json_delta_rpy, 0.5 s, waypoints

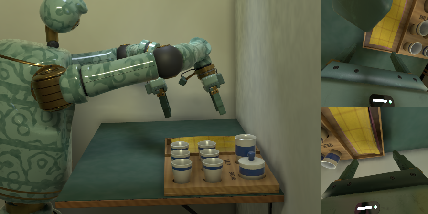R 659 -107 135, 29 -19 -94, 29 95 -10, 100. L 488 -60 132, 23 -17 -96, -30 -95 10, 100. Base. Camera 56 -1489 467, 27 94 -21, 96 -28 -4

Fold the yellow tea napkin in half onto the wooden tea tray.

{"right": {"position": {"x": -62.8, "y": -9.4, "z": 17.9}, "rotation": {"roll": 6.1, "pitch": -1.5, "yaw": 0.0}, "grip": 1.00}, "left": {"position": {"x": -63.2, "y": -8.6, "z": 17.3}, "rotation": {"roll": 6.2, "pitch": -1.8, "yaw": 0.3}, "grip": 1.00}, "base": {"forward": 0.1, "left": 0.0, "turn_left": 0.0}}
